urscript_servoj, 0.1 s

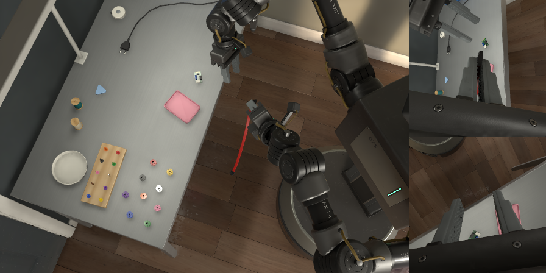R joints 1 124 7 114 -64 52 11, 367 -451 228, 3 38 -93, 87 45 21, 41. L joints 112 -10 -78 88 -43 9 -140, 380 -303 304, -7 -82 -57, -30 56 -77, 5. Torso joints 591. Camera 691 89 1472, -12 -30 -95, -90 44 -2
servoj([0.0220, 2.1617, 0.1201, 1.9811, -1.1109, 0.8996, 0.1891]) # right
rq_move(160) # right
servoj([1.9479, -0.1794, -1.3545, 1.5302, -0.7509, 0.1582, -2.4474]) # left
rq_move(244) # left
set_torso([0.591])

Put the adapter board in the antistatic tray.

servoj([-0.0293, 2.1942, 0.0324, 1.9499, -1.0611, 0.8231, -0.3082]) # right
servoj([1.9094, -0.1898, -1.2951, 1.5286, -0.8220, 0.1226, -2.1508]) # left
rq_move(254) # left
